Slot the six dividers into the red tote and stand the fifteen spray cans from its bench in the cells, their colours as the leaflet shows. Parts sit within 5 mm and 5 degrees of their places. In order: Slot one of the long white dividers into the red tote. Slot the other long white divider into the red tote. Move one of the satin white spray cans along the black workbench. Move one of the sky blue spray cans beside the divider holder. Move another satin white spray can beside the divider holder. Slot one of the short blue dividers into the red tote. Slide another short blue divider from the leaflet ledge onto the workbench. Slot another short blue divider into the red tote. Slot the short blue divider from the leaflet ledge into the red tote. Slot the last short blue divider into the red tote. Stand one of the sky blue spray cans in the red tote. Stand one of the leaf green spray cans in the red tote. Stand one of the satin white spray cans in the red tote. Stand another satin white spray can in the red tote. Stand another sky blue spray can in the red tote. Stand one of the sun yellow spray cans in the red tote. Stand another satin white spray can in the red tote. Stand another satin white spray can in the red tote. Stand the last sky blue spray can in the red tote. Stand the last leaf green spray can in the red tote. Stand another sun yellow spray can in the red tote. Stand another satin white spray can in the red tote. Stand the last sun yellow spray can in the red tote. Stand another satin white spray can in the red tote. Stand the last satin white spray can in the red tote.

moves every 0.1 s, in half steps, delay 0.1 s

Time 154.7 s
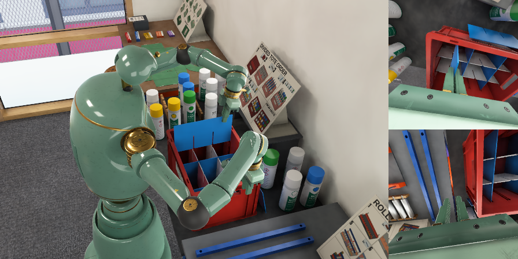C540 R546747457499600500462500593016e499708404 L533744553481598494530500405002e490692605

L498530499
L498536499
L498548499
L500558500
L500562500
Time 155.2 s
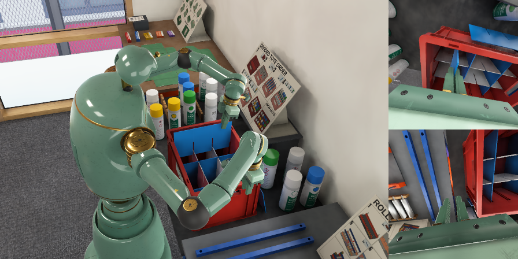C540 R546747457499600500462500593016e499708404 L533756553481598494530500405002e492700606

L497562501
L497564501500500496500
L500564500502500492500
L502542501505500484500
L503518502508500475500
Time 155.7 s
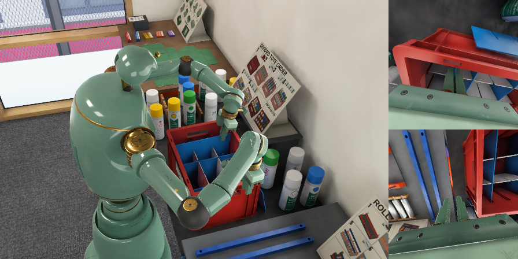C540 R546747457500600500462500593016e499708404 L533772553483598495530500404002e492708607

L503514502508500470500
L502524501508502475500
L500534500505502484500
L498536499502500492500
L498530499
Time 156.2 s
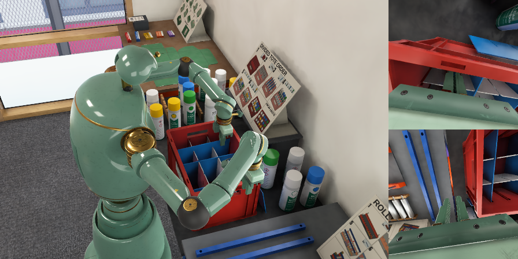C540 R546747457499600500462500593016e499708404 L533779553500600499529499404002e491711610

L498520499
L497510501
hold
hold
hold
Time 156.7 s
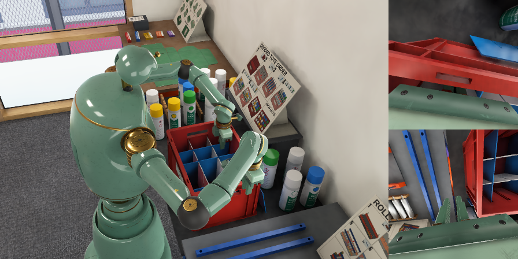C540 R546747457499600500462500593016e499708404 L533783553500600499529499404002e491714610

L498498499501500498500
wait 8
L498498499500500500514
hold
hold
hold
R506500513502496501503 L499486502
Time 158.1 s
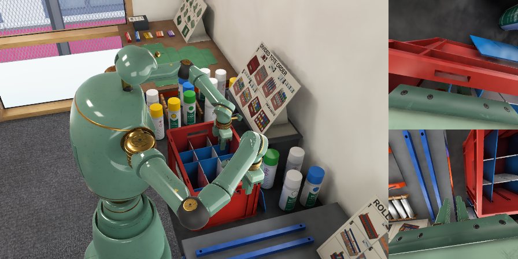C540 R546747457499600500462500593016e499708404 L533783553501600500529499404016e491714610

R520504537503486502500 L499464502501500498500
R534508564504478505500 L498438503501502498500
R546512583506470506500 L499414506500504500500
R550512592508466507504 L492406521500508500504
R552512596510466506500 L482414545500510500500
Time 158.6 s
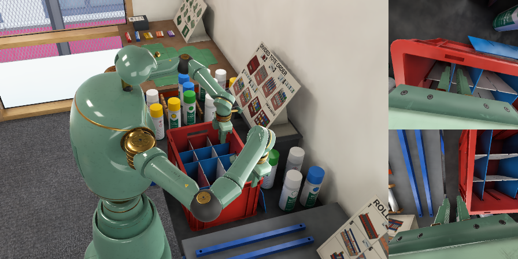C540 R553748469496600503449495586019e510709413 L533770554502600500528499404016e490706611

R549512594510466506503 L474436571502510501506
R547514590509464505500 L469460588501510503500
R542516578508464507500 L464480600499510502506
R532518563507464509500 L463494601500510500500
R524520549507464509504 L462498603502510501505
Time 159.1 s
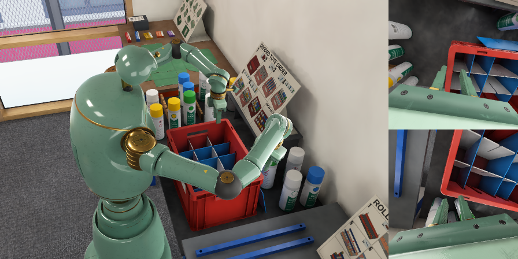C540 R568753494485598508423483561026e528713440 L526755576502600500518499402032e476695633

R518522536505464508500 L463498601502510501500
R511522528504464509500 L463500601500510500506
R508522521504462509500 L462500603500508500500
R505524515504464509500 L462500603501508503506
R502526508503464511500 L463500601501510503500
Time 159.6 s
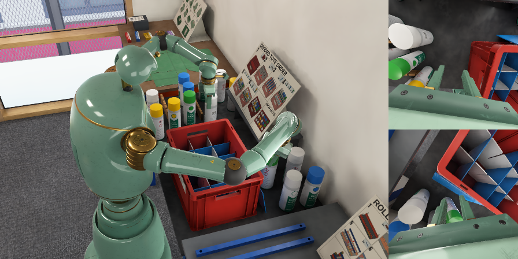C540 R572759503473596505409472531030e532717454 L516755603502600500509499400049e457695649

R501526503503464511503 L462500600502510501506
R499524502501464510500 L462500600502508501500
R497524498501464510500 L463498601502508501505
R498526496500464512500 L463498601502508501500
R498526496500464512503e501496538 L463498601501508498506
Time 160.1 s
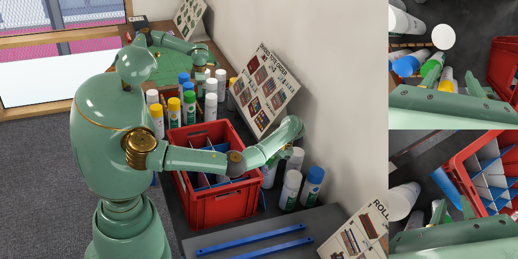C540 R572766503462592496408462498033e533719466 L506755630501600500500500400060e437697658

R497524498501464510500e501494538 L463500601501510498500
R498520496502470508500e498502534 L463498601502510501506
R498516496500478507500e497506528 L464498600502508501500
R499512497500486504500 L466498601502508501506
R500506500499492502500 L465498602502508501500
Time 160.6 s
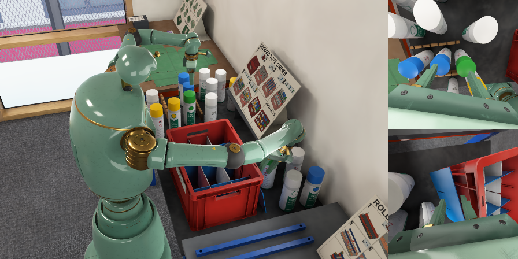C540 R571772503456589486416453473036e533720474 L497755658502600499492500400078e423700661

R498502499 L463498601503508499505
R498500499 L464498600503510499500
L470498587502508501503
L476498567502506501500
L484498542
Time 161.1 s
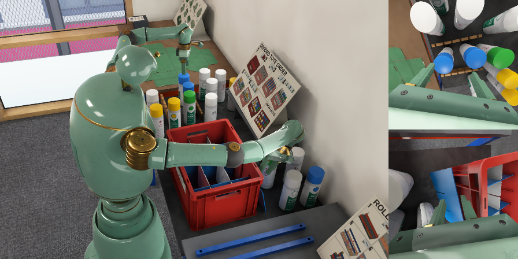C540 R571773503456588484416453472036e533720475 L488755683502600499484500401086e419701661

L493498517
hold
L500500500
hold
R495508497
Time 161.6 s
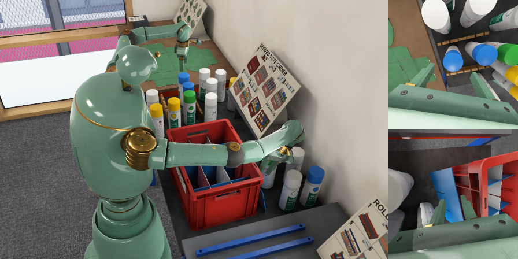C540 R571773503456588484416453472036e533720475 L487755687502600500483500401086e418701661

R487524495
R480536491
R478540489502500501500
R482536492
R489526496
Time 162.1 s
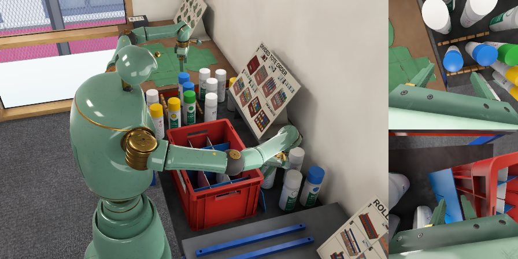C540 R568780501456588484416453471036e533725469 L487755687502600500483501401086e419701661

R495518497
R496518500
R496514500
hold
R503500499
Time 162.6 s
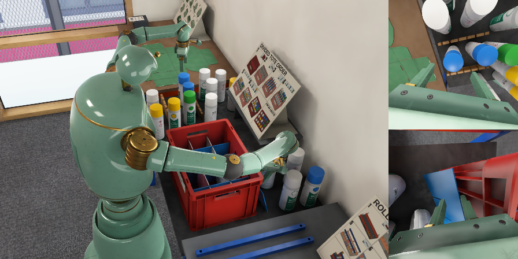C540 R566785501455588485417453471035e532728468 L487755687502600500483501401086e419701661

R511498502501500494500
R519494507503500488500
R523494509506500482500
R525494508508500479500
R526496506509500477500
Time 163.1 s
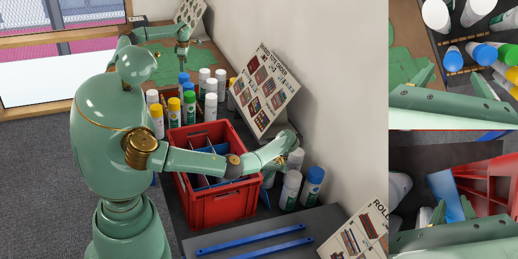C540 R571784502464592487413462470036e532728466 L487755687502600500483501401086e419701661

R527498509508500479490
R525504508505500484500
R523510509503500490490
R521514508
R516510505500500496500
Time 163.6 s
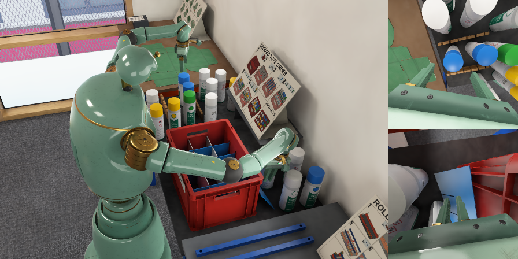C540 R578786504477597492408476469015e531730467 L487755687502600500483501401086e419701661

hold
R500500500
hold
R500500500500500500484
hold
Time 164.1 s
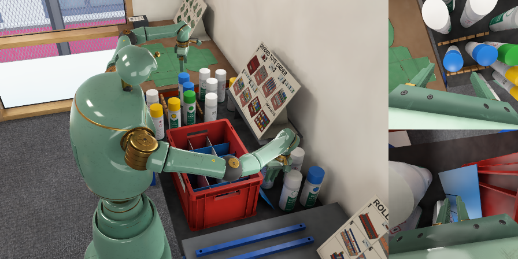C540 R579787505479597492408477469015e531730468 L487755687502600500483501401086e419701661

hold
hold
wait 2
R499478502503508499500
R500454500506518497510
R505434499509526493508
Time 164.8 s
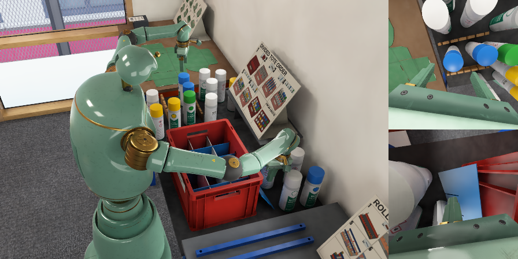C540 R579784505479598494406478472000e532728465 L487755687502600500483501401086e419701661

R510426499510530492504
R514428496512532491500
R518434492512534491521
R525442489511534490500
R530448488511534490519
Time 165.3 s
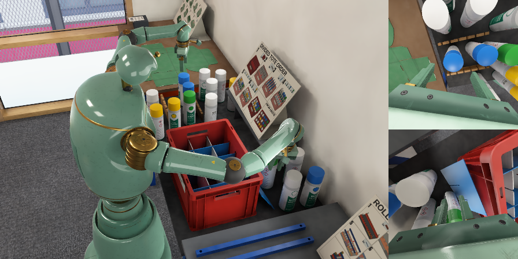C540 R584766504488599509401488499029e532720456 L487755687502600500483501401086e419701661

R537456485511534490500
R543464479511534490524
R549472476509532489500
R552480475507530488514
R544490477505526491500
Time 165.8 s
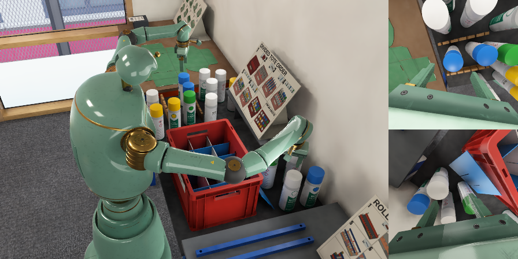C540 R595756499502598519405496530085e532716453 L487755687502600500483501401086e419701661

R534494483504518493500
R518496490503510495500
hold
hold
R500500500
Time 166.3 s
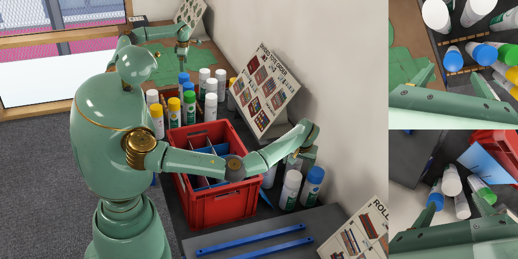C540 R601755496509597521409499541086e532716454 L487755687502600500483501401086e419701661

hold
hold
R498522499
R500548500497500501500
R501568498
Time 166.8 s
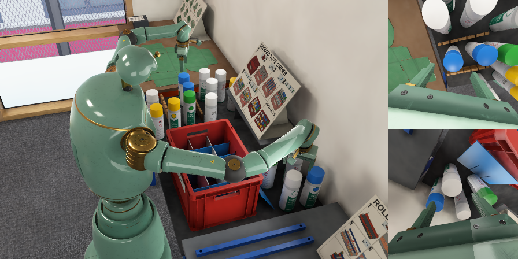C540 R601757496509597521409499541086e532717453 L487755687502600500483501401086e419701661

R500574500
R499562497
R498540499500500500460
R500520500500500500460
R500508500500500500460
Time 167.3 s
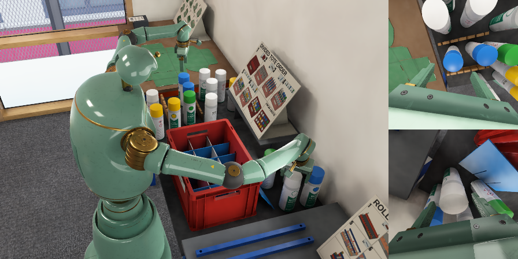C540 R601774496508598520409499540066e531725455 L487755687502600500483501401086e419701661

R500502500498500499490
R500502500500500500490
R501502498500500500490
hold
hold
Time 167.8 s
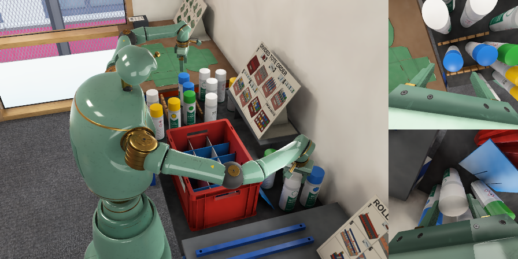C540 R601774496508598520409499540063e531725455 L487755687502600500483501401086e419701661

hold
R486498508
R474496517
R467496520500500500500
R465496516
R468496507
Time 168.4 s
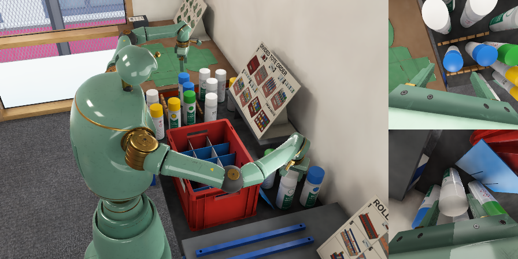C540 R596774499509598519409500541063e530727450 L487755687502600500483501401086e419701661

R473496498
R476496493
R476496490
R476496490
R475496492
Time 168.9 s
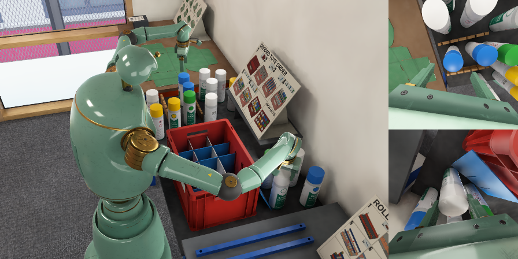C540 R590774499509598519409500541063e528728444 L487755687502600500483501401086e419701661

R475496492
R475496492
R477496491
R477496491
R477496491
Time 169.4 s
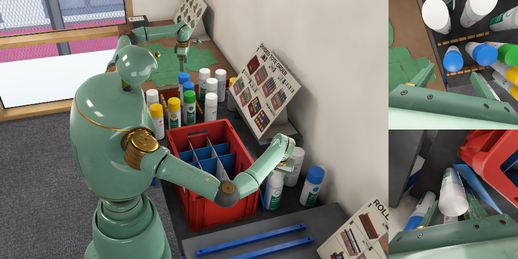C540 R583774496508598519409500541063e525728436 L487755687502600500483501401086e419701661

R478496494
R486496496
hold
R498498499
hold
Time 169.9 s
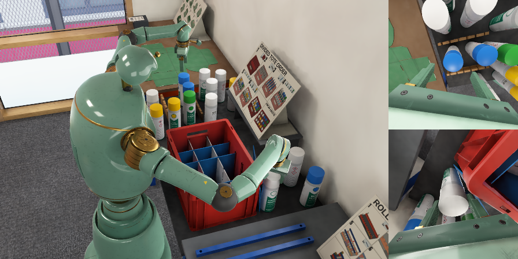C540 R579774495508598519409500541063e523728434 L487755687502600500483501401086e419701661

R503496499
R518494501
R537492504
R555492502
R565494497
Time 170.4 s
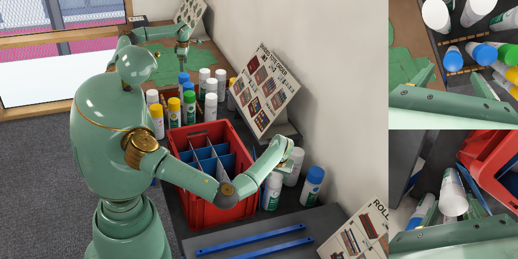C540 R585773496508598520409499540063e526728440 L487755687502600500483501401086e418701661

R570494492
R566492490
R544498493
R521504496
R506504497
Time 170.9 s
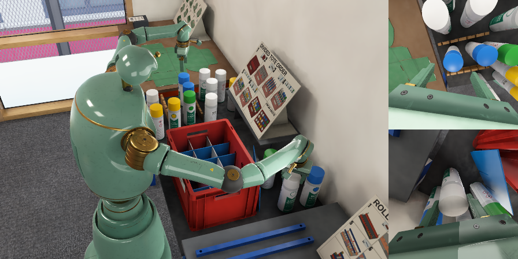C540 R601774494508598519409499541063e531725452 L487755687502600500483501401086e419701661

hold
hold
R498502499498500499517
hold
hold
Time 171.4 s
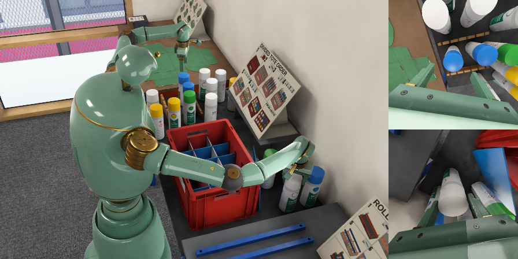C540 R601774494508598519409500541080e531725453 L487755687502600500483501401086e419701661

hold
R500494500
R500470500
R497444501
R492430502499490506500
R486430504497478512496
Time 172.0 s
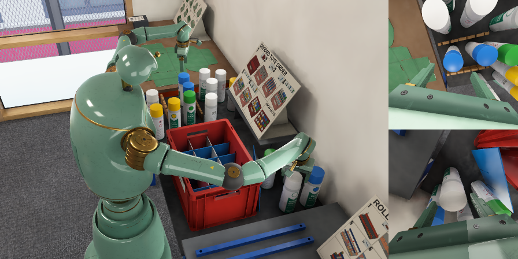C540 R601766494508598519408500540080e532721453 L487755687502600500483501401086e419701661

R475444511495472516500
R460464516493468517497
R451476520493466517500
R445484523491466515496
R442494524490466517500
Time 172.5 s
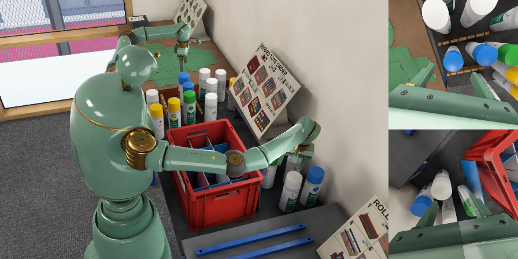C540 R593755497491599515402489516073e533715459 L487755687502600500483501401086e419701661

R442502524490466517497
R446518521490466517500
R451538520490466517500
R461566514490468517500
R472584509489472514500
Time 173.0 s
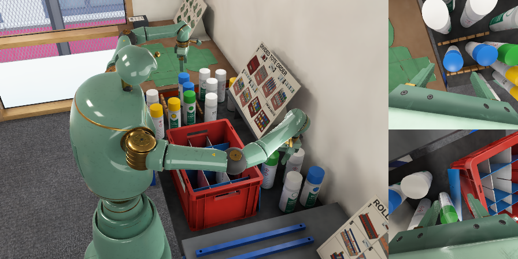C540 R579759503474597500404474487066e533716463 L487755687502600500483501401086e419701661

R482578503492478509500
R491558499495486504497
R497534498497494501497
R499514502
R500504500500500500500
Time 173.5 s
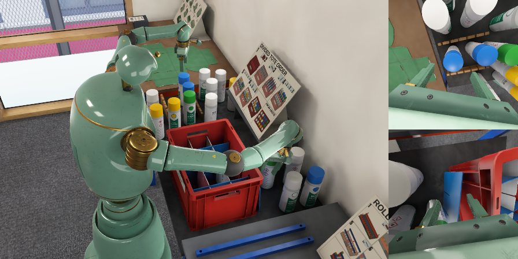C540 R575776504468594489410466473063e532725469 L487755687502600500483501401086e419701661

hold
hold
hold
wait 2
R492516498502502501500
R486534496
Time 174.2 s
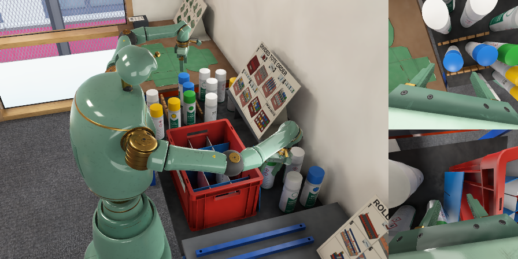C540 R575777504468594489410466473063e532727469 L487755687502600500483501401086e419701661

R485538494
R489534496
R489530496
R490526497501502498488
R497514498502502497500
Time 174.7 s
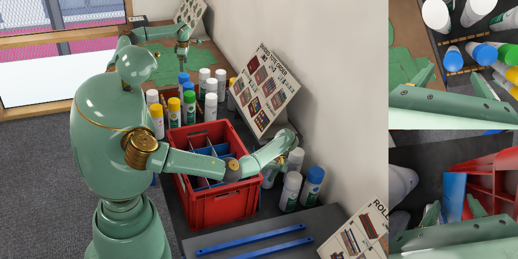C540 R572786503467594490410465473063e531732466 L487755687502600500483501401086e419701661

R505502499502500492473
R509496501504500489500
R509496501505500487485
R509496501503500488500
R511496502503500488489
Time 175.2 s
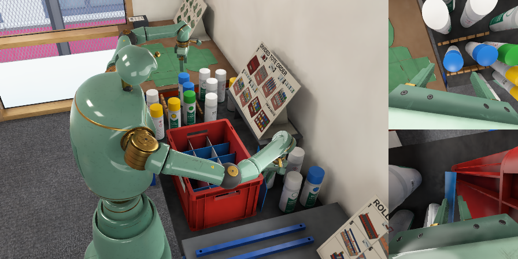C540 R573787503476597493407475473021e530734461 L487755687502600500483501401086e419701661

R511496502504500489500
R507498500503500490500
hold
hold
hold
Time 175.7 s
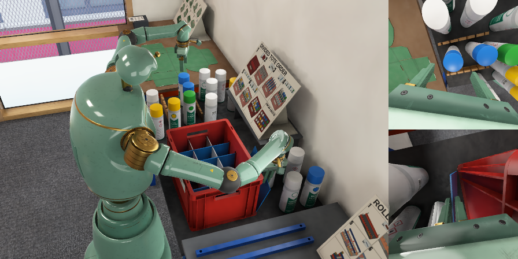C540 R575787504483598495406482472010e529735459 L487755687502600500483501401086e419701661

R500498500500500500490
hold
hold
hold
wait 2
R499480497
